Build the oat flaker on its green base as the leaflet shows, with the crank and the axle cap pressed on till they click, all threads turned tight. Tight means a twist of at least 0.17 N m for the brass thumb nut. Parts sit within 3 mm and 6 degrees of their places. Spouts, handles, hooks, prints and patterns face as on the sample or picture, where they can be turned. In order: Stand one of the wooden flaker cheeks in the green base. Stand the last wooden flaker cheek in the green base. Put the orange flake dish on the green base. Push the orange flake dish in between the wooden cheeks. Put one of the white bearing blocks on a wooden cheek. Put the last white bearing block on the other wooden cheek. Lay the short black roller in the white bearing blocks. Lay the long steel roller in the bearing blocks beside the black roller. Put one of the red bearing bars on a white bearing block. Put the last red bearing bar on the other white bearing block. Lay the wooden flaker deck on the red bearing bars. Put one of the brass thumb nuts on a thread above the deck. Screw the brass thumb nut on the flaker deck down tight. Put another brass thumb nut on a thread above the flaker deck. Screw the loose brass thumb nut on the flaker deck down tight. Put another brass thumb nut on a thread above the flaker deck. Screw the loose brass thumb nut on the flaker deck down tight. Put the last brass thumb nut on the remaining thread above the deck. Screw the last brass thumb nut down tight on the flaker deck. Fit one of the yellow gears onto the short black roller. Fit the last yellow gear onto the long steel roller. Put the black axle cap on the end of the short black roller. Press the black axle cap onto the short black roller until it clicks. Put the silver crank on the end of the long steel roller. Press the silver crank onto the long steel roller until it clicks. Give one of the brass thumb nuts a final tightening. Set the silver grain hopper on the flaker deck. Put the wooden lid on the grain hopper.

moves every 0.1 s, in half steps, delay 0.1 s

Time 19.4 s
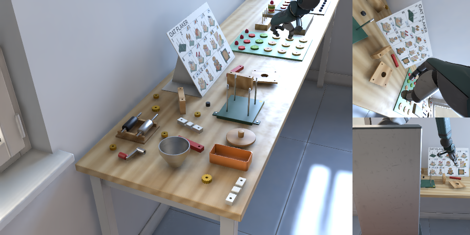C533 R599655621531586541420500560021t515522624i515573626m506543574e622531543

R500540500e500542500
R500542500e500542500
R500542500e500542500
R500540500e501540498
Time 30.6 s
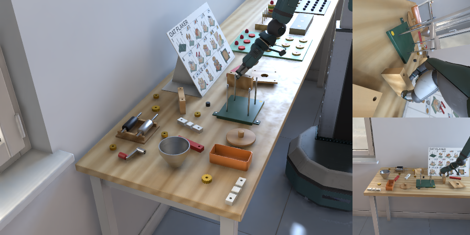C533 R560698628458586530441500419021t515522624i515573626m506543574e634573650

hold
Rt500506500i500494500
hold
Ri500493500
Rt500504500i500493500
Rt500504500i500493500
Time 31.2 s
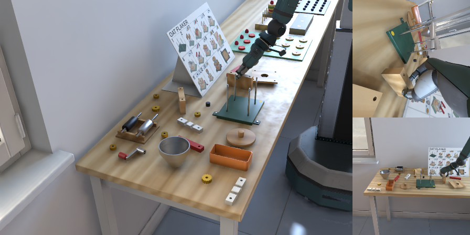C533 R560698628458586530441500419013t515527624i515567626m506543574e634573650

Rt500504500i500493499
Rt501502500i501495499
Rt501508498i502490497m500500498
Rt501514496i502485495m500500497
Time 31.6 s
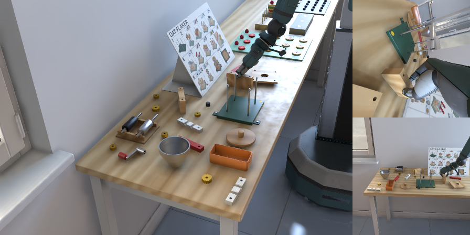C533 R560698628458586530441500419010t515528625i515562626m506543574e634573650

Rt501516495i502484494m500500497
Rt502517495i503483494m500500497
Rt501516495m500500497
Rm500500497
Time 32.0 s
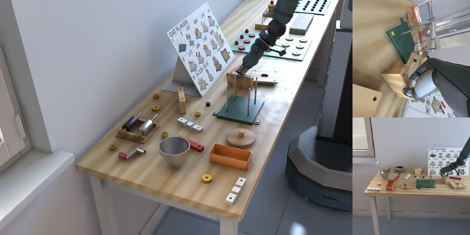C533 R560698628458586530441500419008t515530624i515561626m506544571e634573650

Rm500500497
hold
R501486498m500500497
R504464495
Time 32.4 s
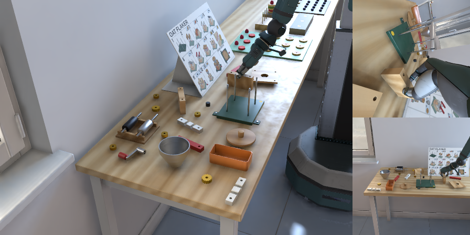C533 R560698628458586530441500419008t515530624i516561626m506544567e634573650

R514442482500496500500t502516495m500500497
R527430462500492500500
R538424446500488500500
R544424438500486500500m500501499
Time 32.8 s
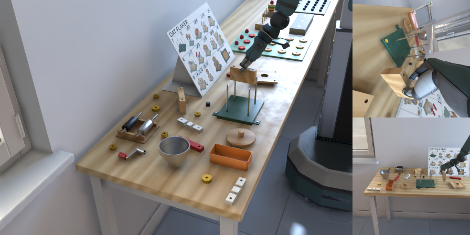C533 R563688623457586529444500417008t515530624i516561626m506544564e639564650

R544426436500486500500
R546426437500486500500
R546426437498486499500
R545428439498486499500
